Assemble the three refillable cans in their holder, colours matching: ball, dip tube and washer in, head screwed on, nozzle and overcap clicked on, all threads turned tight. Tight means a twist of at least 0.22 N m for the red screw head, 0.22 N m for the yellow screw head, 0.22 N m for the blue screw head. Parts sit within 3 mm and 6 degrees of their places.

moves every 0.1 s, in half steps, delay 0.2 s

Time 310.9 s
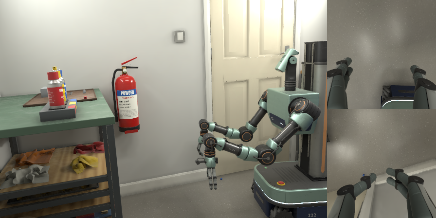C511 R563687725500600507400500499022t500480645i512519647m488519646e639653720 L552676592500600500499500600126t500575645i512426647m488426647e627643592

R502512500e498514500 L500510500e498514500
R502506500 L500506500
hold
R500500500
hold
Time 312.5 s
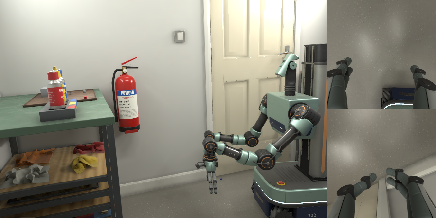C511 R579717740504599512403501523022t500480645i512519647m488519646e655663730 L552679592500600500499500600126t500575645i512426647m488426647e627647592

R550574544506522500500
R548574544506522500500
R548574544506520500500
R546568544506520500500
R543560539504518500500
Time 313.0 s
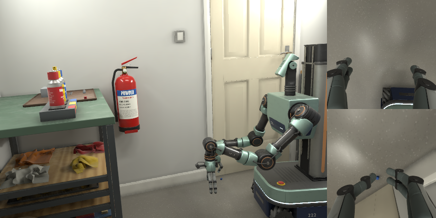C511 R591737752508598516409501541022t500480645i512519647m488519646e664664735 L552679592500600500499500600126t500575645i512426647m488426647e627647592

R532546527504514500500
R522528518504508500500
R511514509502504500500
hold
hold
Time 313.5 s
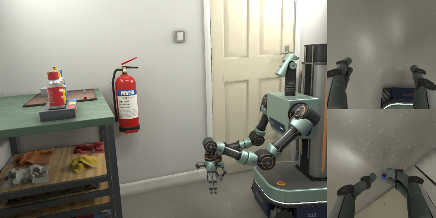C511 R599748759511598518414500551022t500480645i512519647m488519646e667664737 L552679592500600500499500600126t500575645i512426647m488426647e627647592

R500496500
hold
R502500506496494502500
R505502510494488504500
R507502511494486504500
R505502514493486507500
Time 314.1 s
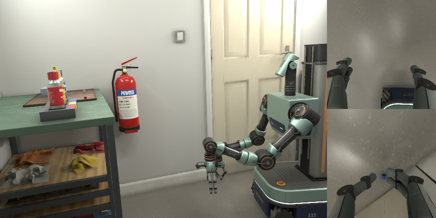C511 R600748760508598516412500547022t500480645i512519647m488519646e668664739 L552679592500600500499500600126t500575645i512426647m488426647e627647593

R507502513493486507500
R507502511492484505500
R505502514492484505500
R507504513492484505500
R505504514493484507500
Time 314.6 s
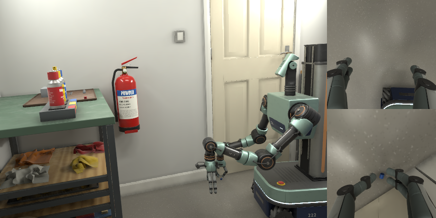C511 R601749763502599510406498534022t500480645i512519647m488519646e673662744 L552679592500600500499500600126t500575645i512426647m488426647e627647592

R505504514493486507500
R507502513494488504500
R505500510494488504500
R502500506
hold
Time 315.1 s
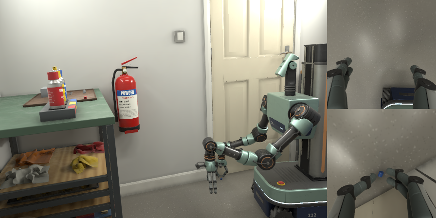C511 R602751766496600503402495522022t500480645i512519647m488519646e676660749 L552679592500600500499500600126t500575645i512426647m488426647e627647592

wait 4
R498498500
hold
hold
hold
R502516502500504500500
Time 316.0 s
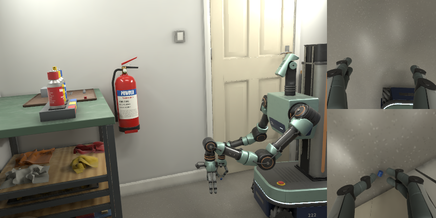C511 R602751767496600503402495521022t500480645i512519647m488519646e675660749 L552679592500600500499500600126t500575645i512426647m488426647e627647592

R502532502500508500500
R502528502500506500500
R502516500
R500512500
R500510500
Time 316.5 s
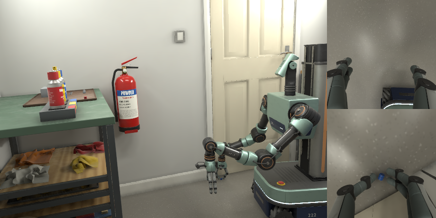C511 R603757767496600503403495525022t500480645i512519647m488519646e672661747 L552679592500600500499500600126t500575645i512426647m488426647e627647592

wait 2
R500498500
hold
Rt500504500i500496500m500496500
R500498500i500495500
Rt500505500i500495500m500496500
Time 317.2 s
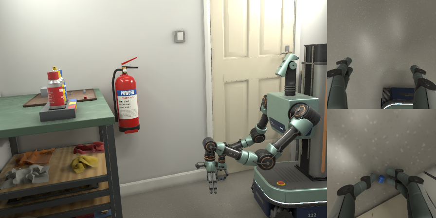C511 R602759767496600503403495525020t500481645i512518647m488518646e671661746 L552679592500600500499500600126t500575645i512426647m488426647e627647592

Rt500504500i500495500m500496500
Rt500504500i500495500m500496500
Rt500504500i500495500m500496500
Rt500504500i500495500m500495500
Rt500499500i500494500m500501500
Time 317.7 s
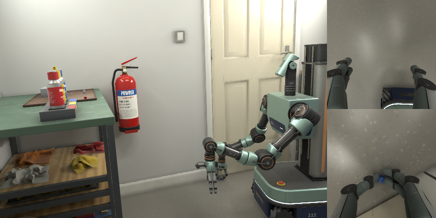C511 R602759767496600503403495525008t500487645i512510647m488513647e671661746 L552679592500600500499500600126t500575645i512426647m488426647e627647592

Rt500501499i500499499m500499499
Rt500504499i500499499m500497499
Rt500504499
hold
R500496500i500499500m500496499
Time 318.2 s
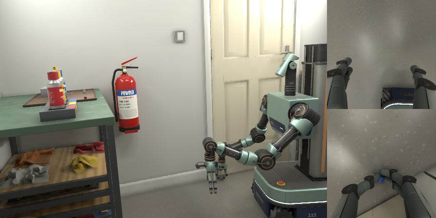C511 R602759767496600503403495525004t500488645i512507646m488513647e671661746 L552679592500600500499500600126t500575645i512426647m488426647e627647592

R502486498
R503472494
R503464492t500503499
R501458488
R494446476
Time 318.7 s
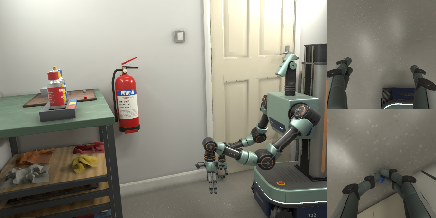C511 R603754766496600503403495525003t500488645i512506646m488512647e675661748 L552679592500600500499500600126t500575645i512426647m488426647e627647592

R483432465502500498500
R466422455502500496500
R454420448
R446420448
R444422448502500498500
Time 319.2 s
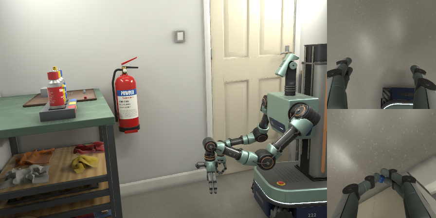C511 R595734754498600504403497525003t500489645i512506646m488512647e675661747 L552679592500600500499500600126t500575645i512426647m488426647e627647592

R441422447
R443422446
R443422446
R443422446502500498500
R441420447
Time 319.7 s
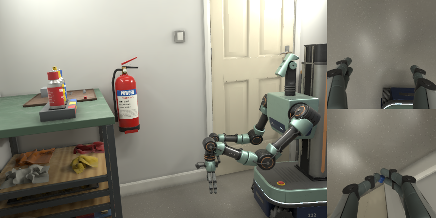C511 R581715742498600505403497525003t500489645i512506646m488512647e661663737 L552679592500600500499500600126t500575645i512426647m488426647e627647593

R444422448
R448424450502500498500
R454430454
R465446465502502498500
R478464478m500495498
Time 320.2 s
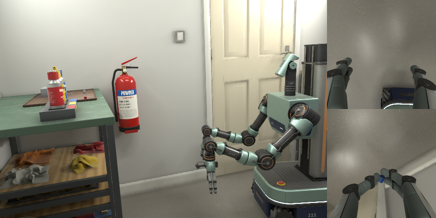C511 R566695728500600506403499525003t500489645i512506646m488512647e642658724 L552679592500600500499500600126t500575645i512426647m488426647e627647593

R489480489500500498500
hold
hold
hold
L502496500
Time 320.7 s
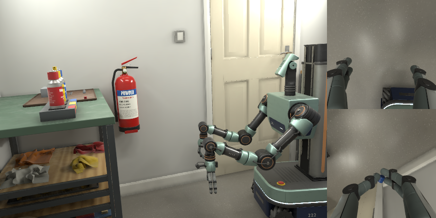C511 R563690725502600507403500525003t500489645i512506646m488512647e638656720 L552679592500600500499500600126t500575645i512426647m488426647e627647593

R502492500 L502492500
R502484500e500488500 L502486500e500486500
R500478500e500476500 L500478500e500476500
R500474500e500472500 L500472500e500470500
R502468500e500468500 L500468500e498468500
R500460500e498462500 L500460500e498462500
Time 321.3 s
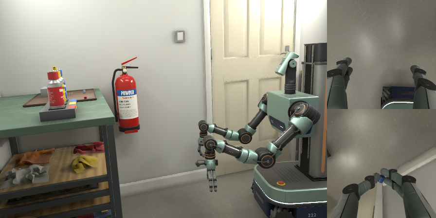C511 R563686725502600507403500525003t500489645i512506646m488512647e638652720 L552674592500600500499500600126t500575645i512426647m488426647e627643592

R500454500e498458500 L502454500e498458500
R500450500e498456500 L502450500e498456500
R502446500e496456500 L502446500e496454500
R502454500e498458500 L500454500e498458500
R500458500e498458500 L500458500e498458500
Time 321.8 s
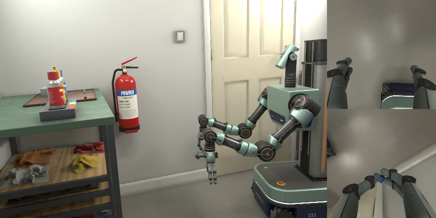C511 R563673725502600507403500525003t500489645i512506646m488512647e637641721 L552662592500600500499500600126t500575645i512426647m488426647e627632593

R500458500e498458500 L502458500e500458500
R502458500e500458500 L502458500e500458500
R502458500e500458500 L502458500e500458500
R500456500e498458500 L500456500e498456500
R500456500e498458500 L500458500e498458500
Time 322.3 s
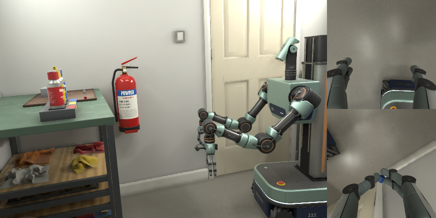C511 R563662725502600507403500525003t500489645i512506646m488512647e637630721 L552650592500600500499500600126t500575645i512426647m488426647e627621593

R502458500e498460500 L502458500e498460500
R502458500e500460500 L502458500e500460500
R502458500e500458500 L502458500e500458500
R500458500e498458500 L502458500e498456500
R500456500e498456500 L502456498e498456500
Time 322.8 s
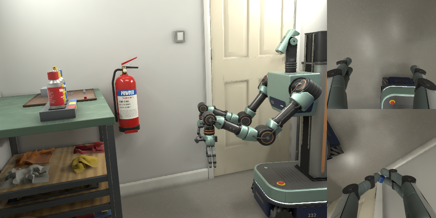C511 R563650725502600507403500525003t500489645i512506646m488512647e637619721 L552639592500600500499500600126t500575645i512426647m488426647e627609593

R500456500e498458500 L500456498e498456500
R502458500e500458500 L500458500e498458500
R502460500e500458500 L502458500e500458500
R502456500e498458500 L502456500e500458500
R502454500e498458500 L502456500e498456500
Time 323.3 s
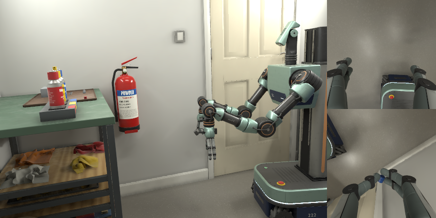C511 R563639725502600507403500525003t500489645i512506646m488512647e637607721 L552628592500600500499500600126t500575645i512426647m488426647e627598592

R500456500e498456500 L500456500e498456500
R500456500e498458500 L502456500e498456500
R502456500e498458500 L502456500e498458500
R502460500e500460500 L502460500e498460500
R502460500e498458498 L502460500e498458500
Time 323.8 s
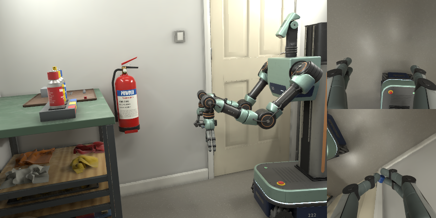C511 R563629725502600507403500525003t500489645i512506646m488512647e637596721 L552618592500600500499500600126t500575645i512426647m488426647e627587592

R500458500e498458498 L502458500e498458500
R502456500e498458498 L502456500e498458500
R502458500e498458500 L500458500e498458500
R502460500e498458500 L500460500e498458500
R500458500e498458498 L502458500e498458500
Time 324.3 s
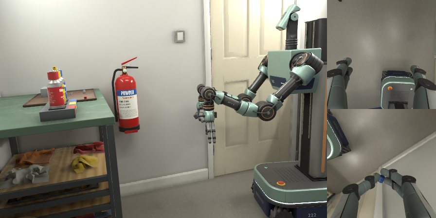C511 R563618725502600507403500525003t500489645i512506646m488512647e637585721 L552607592500600500499500600126t500575645i512426647m488426647e627576592

R500458500e498458498 L502458500e498458500
R502456498e498458498 L502456500e498456500
R502458498e498458498 L502458500e498458500
R502456500e498458500 L502456500e498458500
R502458500e498458500 L502458500e498458500
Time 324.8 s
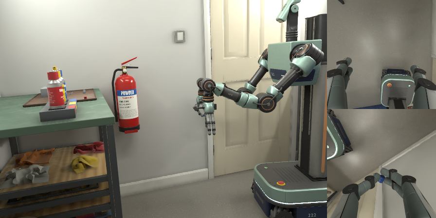C511 R563607725502600507403500525003t500489645i512506646m488512647e637574720 L552596592500600500499500600126t500575645i512426647m488426647e627565592

R502458500e498458500 L502458500e498458500
R502456500e498458500 L502456500e498456500
R500456500e498456500 L502458500e498456500
R502464500e500458500 L502464500e500458500
R502470500e502462500 L502470500e500462500
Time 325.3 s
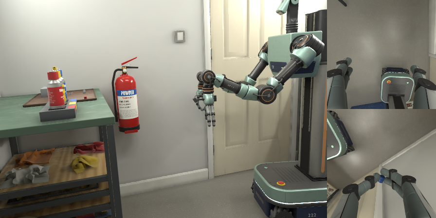C511 R563595725502600507403500525003t500489645i512506646m488512647e637562721 L552584592500600500499500600126t500575645i512426647m488426647e627553592

R502478500e500472500 L500478500e500472500
R502484500e498482500 L500484500e498482500
R502490500 L502490500
hold
hold
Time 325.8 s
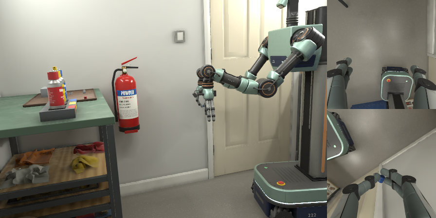C511 R563591725502600507403500525003t500489645i512506646m488512647e638556721 L552580592500600500499500600126t500575645i512426647m488426647e627547592

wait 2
R500492500 L502492500
R500488500e496488500 L502488500e498488500
R502482500e498480500 L502482500e498478500
R504476500e500474500 L502476500e498472500
R502468500e498470500 L502470500e498468500
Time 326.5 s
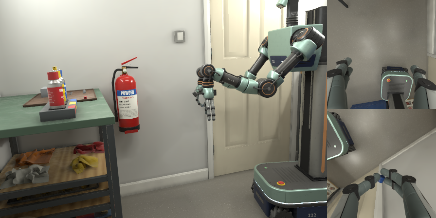C511 R563589725502600507403500525003t500489645i512506646m488512647e638554721 L552578592500600500499500600126t500575645i512426647m488426647e627545592

R502462500e496462500 L502462500e498462500
R502456500e498458500 L502456500e498456500
R502452500e496456500 L502452500e496454500
R502446500e494454500 L502446500e494454498
R502446500e494454500 L502446500e494454498
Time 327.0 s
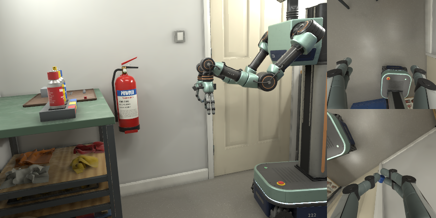C511 R563578725502600507403500525003t500489645i512506646m488512647e638544721 L552567592500600500499500600126t500575645i512426647m488426647e627535593

R502456500e496456498 L502454500e496456500
R500456500e496456498 L502456498e496456500
R502458500e496458498 L502458500e498458500
R502456498e498458498 L502456500e498456500
R502458500e498458498 L502456500e498456500
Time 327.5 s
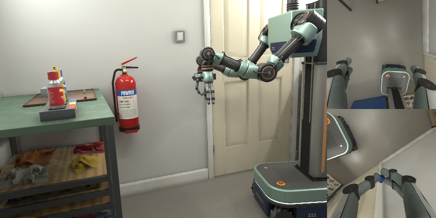C511 R563567725502600507403500525003t500489645i512506646m488512647e637533721 L552556592500600500499500600126t500575645i512426647m488426647e627524592

R502458500e498456500 L502458500e498456500
R502458500e498458500 L502460500e498458500
R502458500e498458500 L502458500e498458500
R502458500e498458498 L502458500e498456500
R502456500e498458500 L502458500e498458500
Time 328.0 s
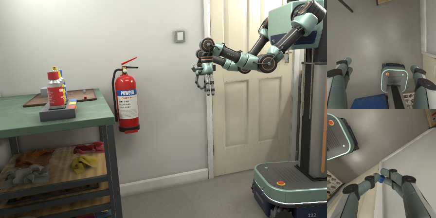C511 R563556725502600507403500525003t500489645i512506646m488512647e637522721 L552545592500600500499500600126t500575645i512426647m488426647e627512592

R502454500e496456498 L502456500e498456500
R502456500e496456498 L502456500e498456500
R502460500e498458498 L504460500e498458500
R502456500e496458498 L504456500e498458500
R502456500e496458498 L502454500e496456498
